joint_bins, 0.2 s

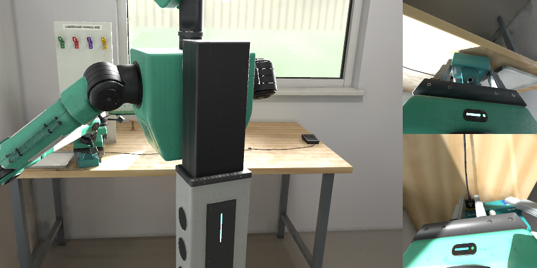R joints 68 -15 -81 48 -117 87 157, 615 194 808, 1 -1 -100, -100 8 -1, 23. L joints 24 49 -43 122 33 -82 47, 525 261 807, 44 -2 -90, 8 100 2, 80. Torso joints 628. Base. Camera -1005 425 1375, 88 -38 -29, -39 -92 2

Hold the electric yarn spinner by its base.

128 125 128 124 128 127 127 0 128 128 128 128 130 129 125 140 128 128 128 128
